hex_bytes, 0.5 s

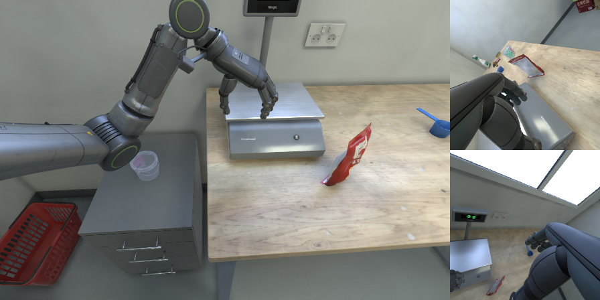R 202 -205 372, 0 100 0, 66 0 75, 114, tips 18 -13 147, 25 124 148, 5 125 149, -15 125 145, -33 123 122. L 59 304 447, 8 98 16, -98 5 17, 80, tips 18 -7 148, 25 -104 149, 5 -105 149, -15 -106 144, -32 -105 130. Camera 756, 1 71 70, 100 -2 0

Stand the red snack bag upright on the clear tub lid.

80080080080080080000080080080080080080080080080080080080080080080086228075A87879EC484C2800800800800800800800800800800800800800800800
